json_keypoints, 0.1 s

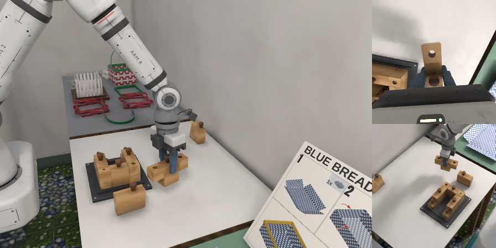R 530 -123 115, 1 -1 -100, 23 -97 1, 36. Camera 235 -789 579, 43 81 -41, 89 -46 2
{"arm": {"points": [528.4, -122.2, 234.9, 523.4, -95.9, 114.6, 536.2, -150.0, 115.1]}}

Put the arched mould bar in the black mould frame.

{"arm": {"points": [507.7, -76.5, 269.2, 507.0, -66.9, 149.2, 510.3, -86.6, 149.2]}}
